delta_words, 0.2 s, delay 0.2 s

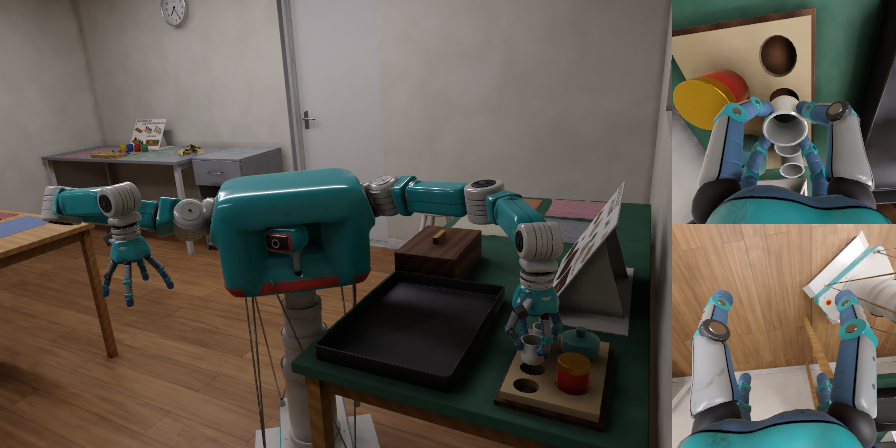R -497 456 1091, 0 100 0, 99 0 12, 126, tips 0 -73 123, 72 0 123, 0 72 123, -72 0 123. L 347 549 891, -1 100 -1, -99 -1 -13, 38, tips 0 26 122, 25 0 123, 0 -25 123, -27 0 122. Base. Camera 635, -2 29 96, 100 8 0

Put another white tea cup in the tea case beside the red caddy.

Rt500500500i500500500r500500500 L right 1 down 16 close 15t500487494i482503492m499518493r519503492 B500500500
